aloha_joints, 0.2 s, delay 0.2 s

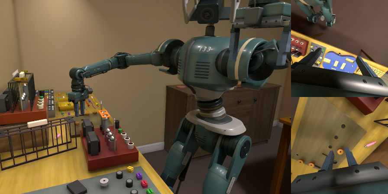R joints 72 66 -82 83 -96 81 -110, 474 -437 73, -1 0 -100, 80 59 0, 35. L joints 23 126 11 122 -42 99 -148, 252 332 408, 0 0 -100, 0 100 0, 110. Torso joints 415. Base. Camera 767 612 437, -54 -80 -25, -83 56 2
[0.399, 2.201, 0.196, 2.129, -0.725, 1.728, -2.579, 1.00, 1.259, 1.156, -1.439, 1.450, -1.672, 1.407, -1.913, 0.32, 0.415, 0.000, 0.000, 0.000]

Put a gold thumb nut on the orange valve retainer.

[0.400, 2.201, 0.195, 2.129, -0.725, 1.728, -2.579, 1.00, 1.207, 1.095, -1.450, 1.285, -1.676, 1.331, -2.097, 0.32, 0.415, 0.000, 0.000, 0.000]
